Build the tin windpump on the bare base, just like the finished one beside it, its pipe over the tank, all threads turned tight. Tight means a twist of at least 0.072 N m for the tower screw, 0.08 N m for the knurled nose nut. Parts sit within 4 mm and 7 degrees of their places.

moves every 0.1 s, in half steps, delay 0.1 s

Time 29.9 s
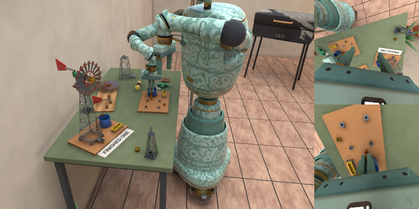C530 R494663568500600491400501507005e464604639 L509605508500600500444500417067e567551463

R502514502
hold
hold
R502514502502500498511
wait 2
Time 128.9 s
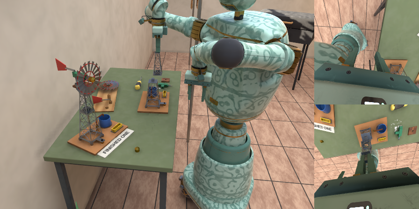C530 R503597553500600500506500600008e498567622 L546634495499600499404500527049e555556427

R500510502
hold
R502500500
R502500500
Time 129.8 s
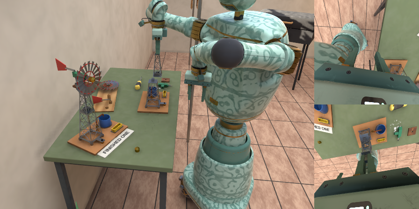C530 R502600553500600500506500600008e498568622 L546634495499600499404500527049e555556427

R474504498
R476508498
R482508499500502502500
R490506500
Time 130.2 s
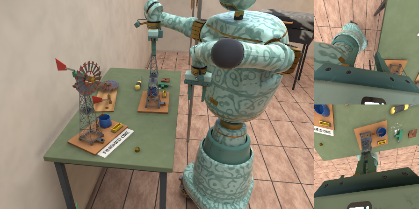C530 R497601553500600500507500600008e498569622 L546634495499600499404500527049e555556427

R496504499
hold
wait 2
R502500500
R502502498
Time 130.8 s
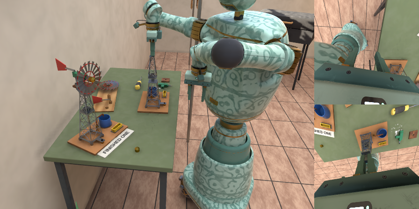C530 R497602553500600500507500600008e498569622 L546634495499600499404500527049e555556427

R502504498
R502504498
R502506500
R502506500
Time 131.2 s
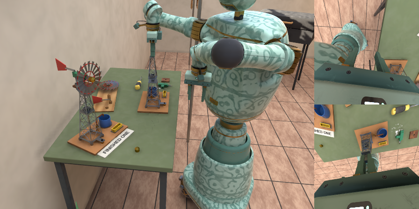C530 R497603552500600500507500600008e498570622 L546634495499600499404500527049e555556427

R502506500
R502504500
R500502500
hold
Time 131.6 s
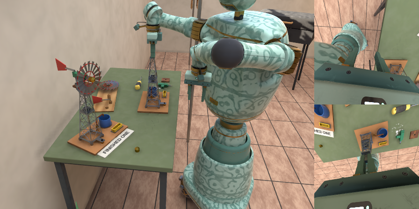C530 R497604552500600500507500600008e498570622 L546634495499600499404500527049e555556427

R500500500
hold
hold
R500502500502500502500
R500506500
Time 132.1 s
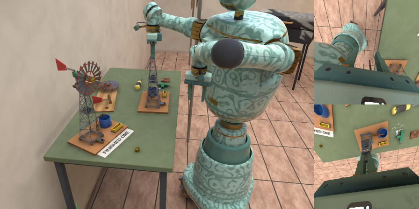C530 R497605552500600500507500600008e498570622 L546634495499600499404500527049e555556427

R500510500
R500512502 L500500500
R498510502
R498506502
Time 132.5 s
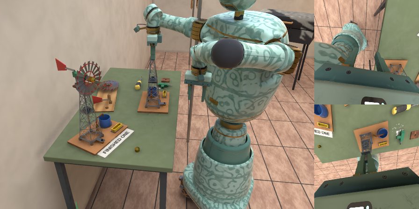C530 R497607552500600500507500600008e498571623 L546634495499600499404500527049e555556427

hold
R500500500
hold
hold
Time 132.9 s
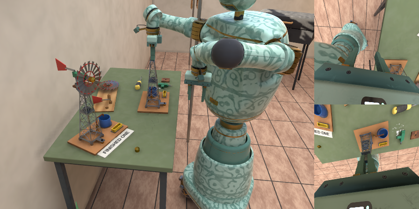C530 R497607552500600500507500600008e498571623 L546634495499600499404500527049e555556427

R500500500500500500511
hold
R500498500
R500490500
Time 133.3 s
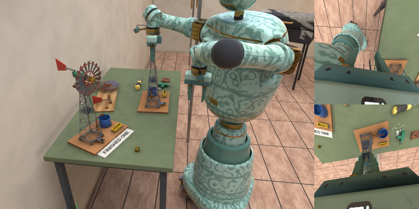C530 R497607552500600500507500600019e498571623 L546634495499600499404500527049e555556427

R502482500
R500466500
R496456499500500500507
R484460501498500500500
